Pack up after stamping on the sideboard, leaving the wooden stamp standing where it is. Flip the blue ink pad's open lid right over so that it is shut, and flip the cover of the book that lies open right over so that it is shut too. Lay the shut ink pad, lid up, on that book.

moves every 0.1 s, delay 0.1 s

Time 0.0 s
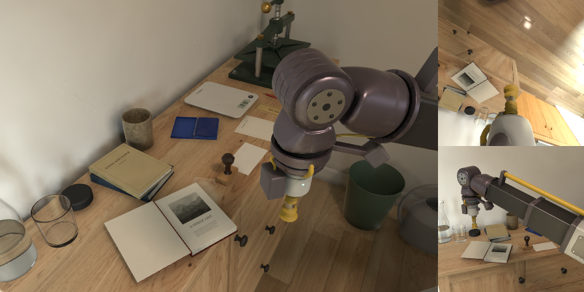C538 R524594336500600500528500404040e547553341

hold
R498502506500498500500
R495504517500496500500
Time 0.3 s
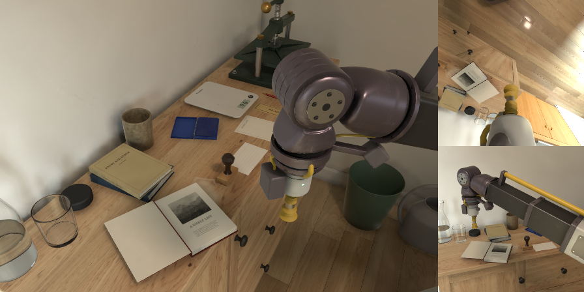C538 R524594336500600500528500404040e547553341

R490508532500492500500
R486512545500488500500
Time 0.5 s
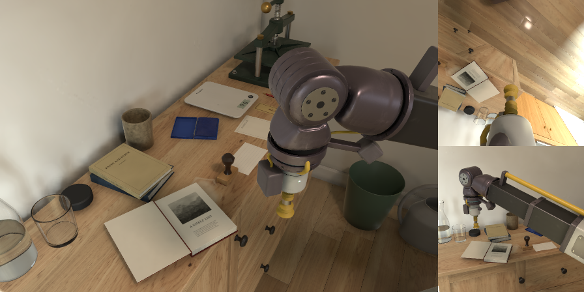C538 R523595340500600500531500405040e546554343

R483515553500486500500
R481516558500485500500
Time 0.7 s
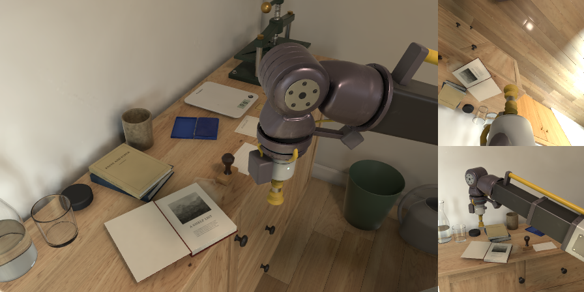C538 R520597349500600500539500408040e544556350

R481516558500484500500
R481516559500484500500
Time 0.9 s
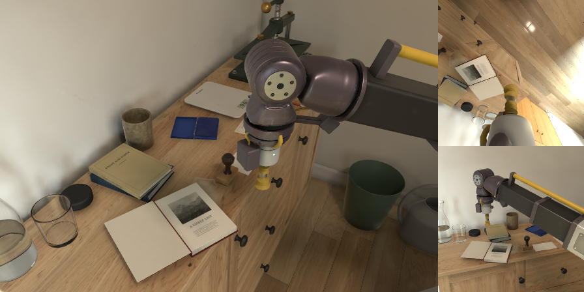C538 R517600359500600500547500412040e541558359

R481516559501484500500
R482516559501484500500
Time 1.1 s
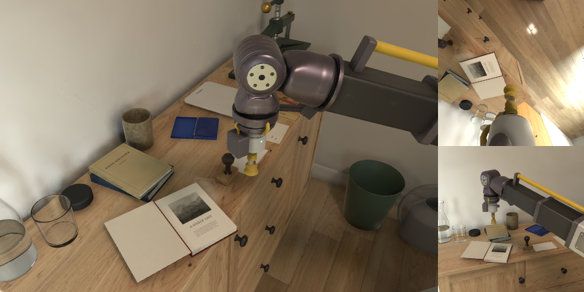C538 R513603371500600499557499418040e538561369

R482516559501484500500
R482516558500485500500
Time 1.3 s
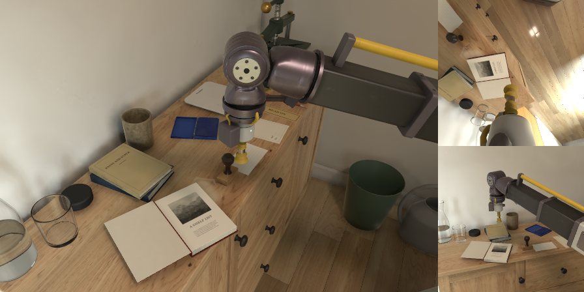C538 R510606382500600500565500424040e534563378

R481516558500485500500
R481515558500484501500
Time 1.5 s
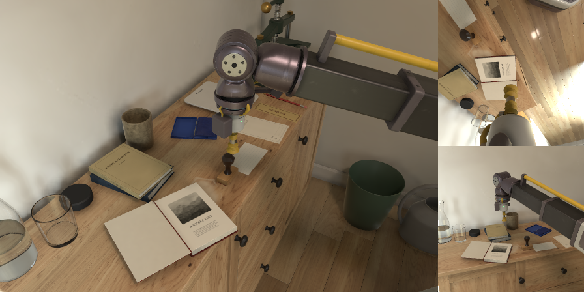C538 R506609393501600500572499431040e531566388

R481516559500484501500
R481516559500484500500
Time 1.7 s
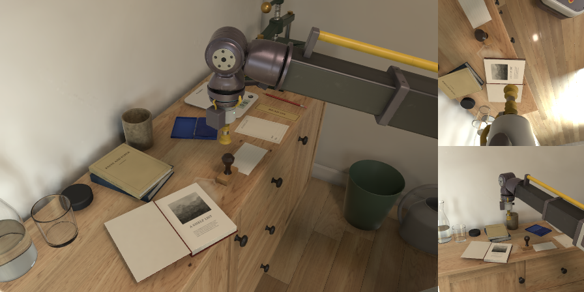C538 R503612404500600500579500439040e528568397

R482516558501485500500
R481516559501484500500
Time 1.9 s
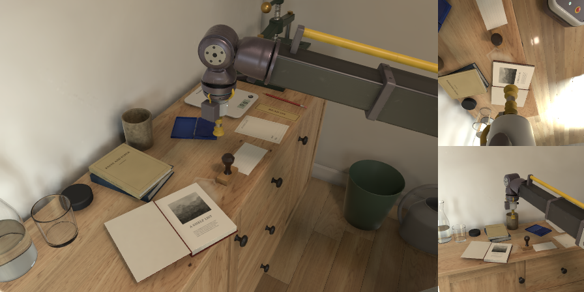C538 R499615415500600499585499447040e524571407

R482516559501484500500
R481515558500484500500
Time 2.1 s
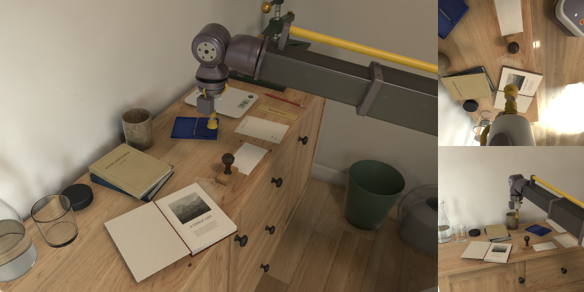C538 R496619426500600500590500456040e520574417

R481516559500485500500
R481517559500485500500
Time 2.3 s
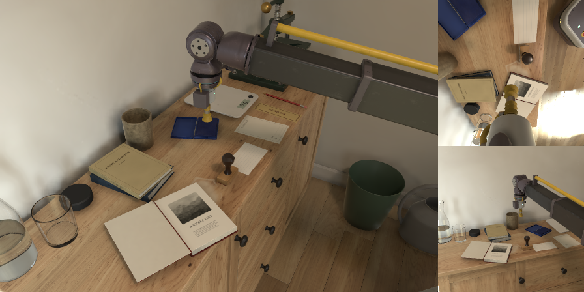C538 R492621437500600500594500466040e517576427

R482516559500484500500
R482515558500484500500
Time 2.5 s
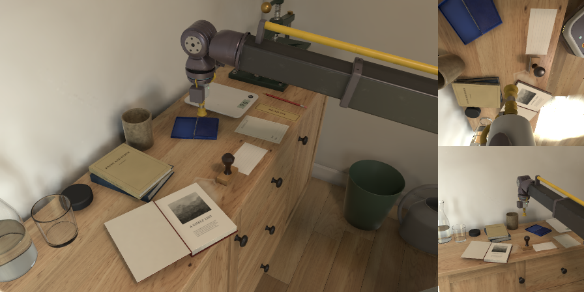C538 R489625448500600500597499475040e513579437

R481517557500484501500
R481519556501485501500
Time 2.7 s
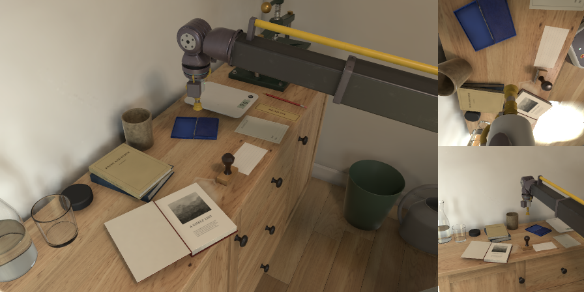C538 R485628459500600499599499486040e509581447

R481523552501485500500
R481527548501485500500
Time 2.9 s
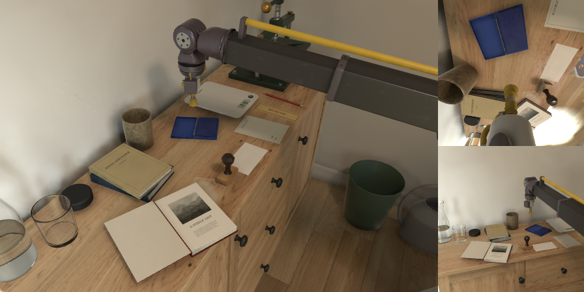C538 R482631470500600500600500495040e506584457

R481533540500486500500
R482537532500487500500
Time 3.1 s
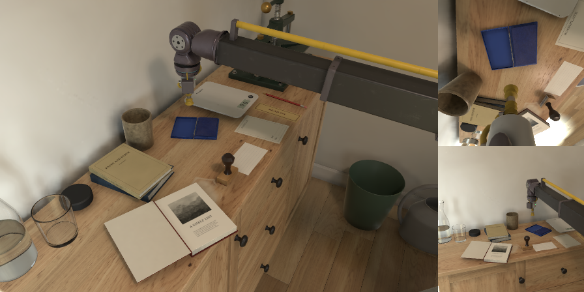C538 R478637479500600500600500505040e501589466

R484539524500489500500
R485536516500491500500
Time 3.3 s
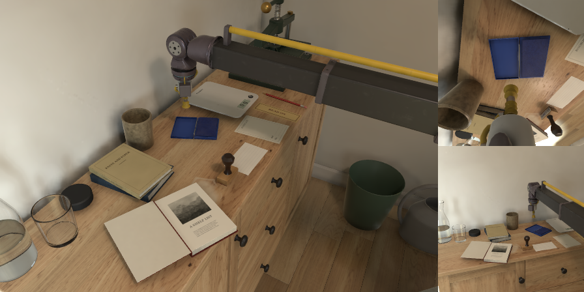C538 R475644484500600500599500514040e498595472

R490526509
R495515504500497500500
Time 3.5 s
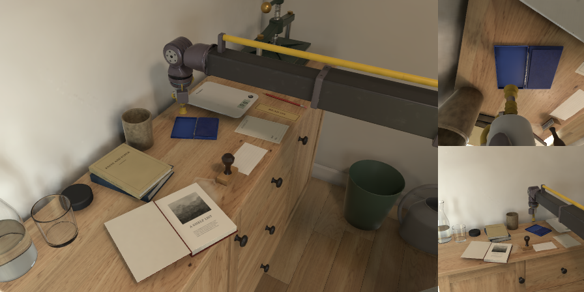C538 R472651487500600500598500519040e495601475

R498506501
R500502500
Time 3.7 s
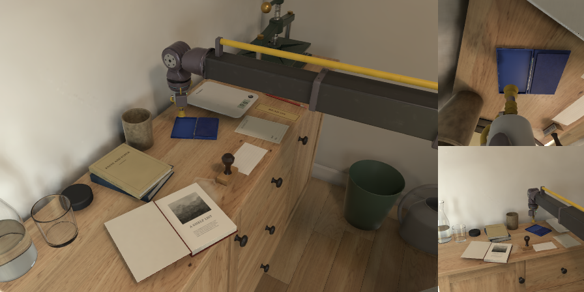C538 R472653488500600500598500520040e494604476

hold
hold
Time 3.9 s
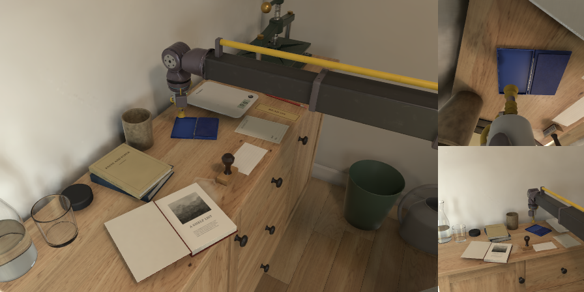C538 R471653488500600500598500521040e493605476

hold
R496510502500500500460
R492520504
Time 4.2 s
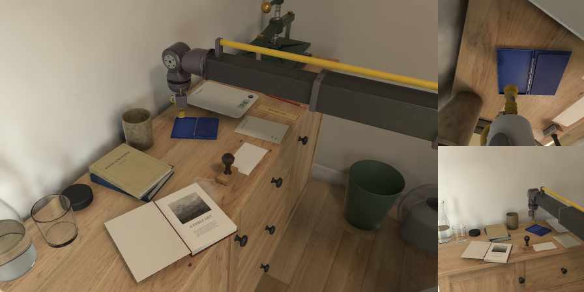C538 R471653488500600500598500520040e494605476

R491528505
R492527504
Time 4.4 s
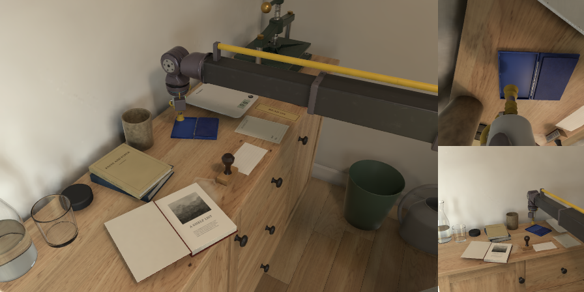C538 R470658489500600500598500521000e492608477

R496523502
R498519500
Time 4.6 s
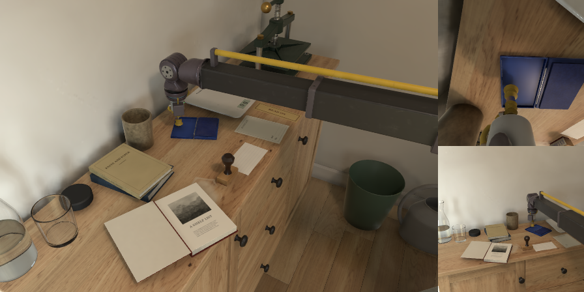C538 R468663490500600500598500521000e491612478

R500511499
R500504500501500501500
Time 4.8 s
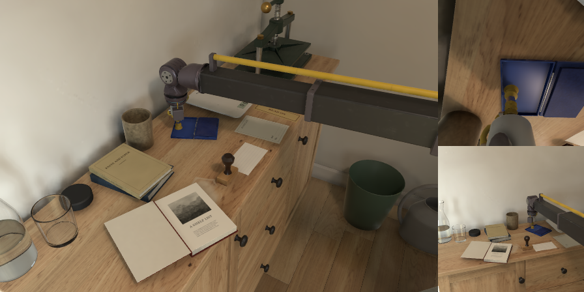C538 R468666490500600500598500521000e490616478

R500499500501501505500
R500494501501502511500
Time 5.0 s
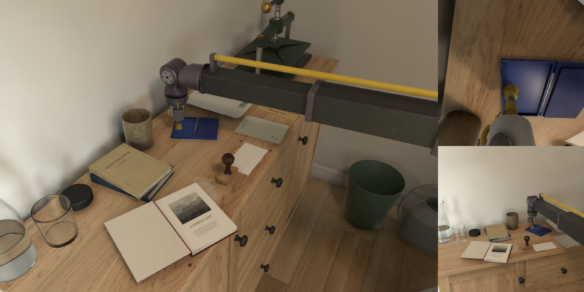C538 R468666490499600500598501521000e490616478

R500490502501504516500
R501488503502506519500
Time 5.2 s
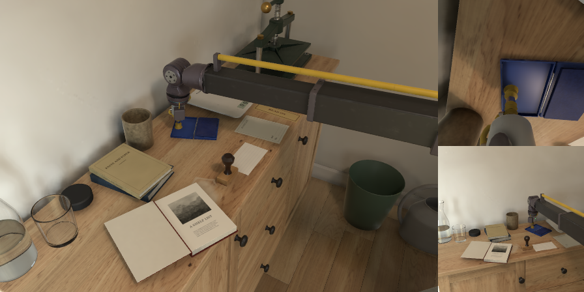C538 R468665490492600501598508519000e493616478

R502489504503508520500
R502490504503510520500
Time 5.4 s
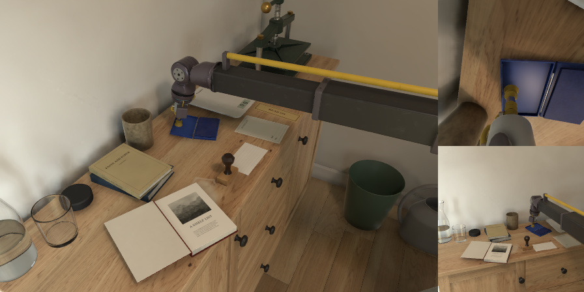C538 R468663490479598503597520515000e499614477

R503490505503511519500
R503491504504512518500
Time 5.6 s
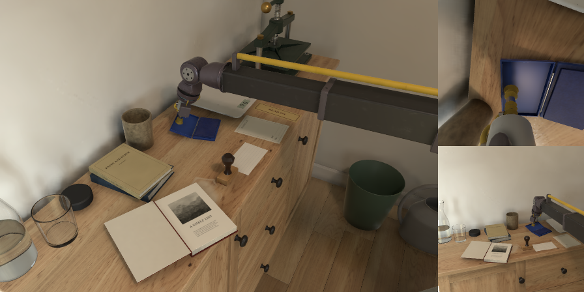C538 R469661491467594507594532509000e505614476

R504491504505512518500
R505492503506512518500
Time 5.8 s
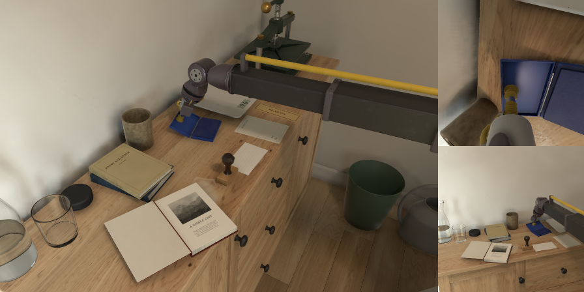C538 R469659492457590512590543503000e511614475

R506492504506512518500
R506493503507511518500
